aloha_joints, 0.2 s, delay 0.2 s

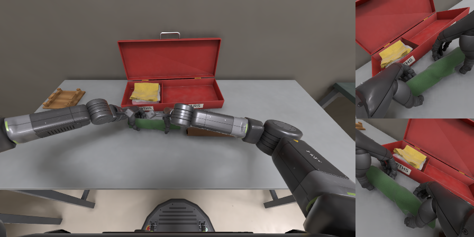R joints 63 18 -80 101 30 -72 80, 477 60 876, -1 24 -97, 99 12 2, 69, tips 15 5 124, 21 88 125, 4 89 125, -13 90 121, -28 89 109. L joints 78 58 -97 109 53 -39 58, 484 185 876, -3 -24 -97, -97 23 -2, 58, tips 16 -14 124, 21 -85 125, 4 -88 125, -12 -88 121, -28 -88 109. Torso joints 310. Base. Head 0 49. Camera 84 1 1397, 64 0 -77, 0 -100 0
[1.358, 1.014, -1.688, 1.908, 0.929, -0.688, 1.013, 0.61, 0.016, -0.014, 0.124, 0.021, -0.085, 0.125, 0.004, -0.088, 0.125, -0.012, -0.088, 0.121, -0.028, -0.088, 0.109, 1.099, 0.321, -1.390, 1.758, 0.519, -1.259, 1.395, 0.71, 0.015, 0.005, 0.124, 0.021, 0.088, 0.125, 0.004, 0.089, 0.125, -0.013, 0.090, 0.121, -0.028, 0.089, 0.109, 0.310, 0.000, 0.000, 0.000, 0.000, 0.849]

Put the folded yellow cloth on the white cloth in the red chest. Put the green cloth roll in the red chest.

[1.353, 1.001, -1.687, 1.886, 0.932, -0.683, 1.010, 0.09, 0.018, -0.057, 0.111, 0.021, -0.055, 0.120, 0.004, -0.066, 0.122, -0.012, -0.071, 0.121, -0.028, -0.073, 0.109, 1.098, 0.318, -1.391, 1.746, 0.520, -1.251, 1.390, 0.47, 0.015, 0.017, 0.125, 0.021, 0.076, 0.125, 0.004, 0.073, 0.125, -0.012, 0.074, 0.121, -0.027, 0.077, 0.109, 0.310, 0.000, 0.000, 0.000, 0.000, 0.849]
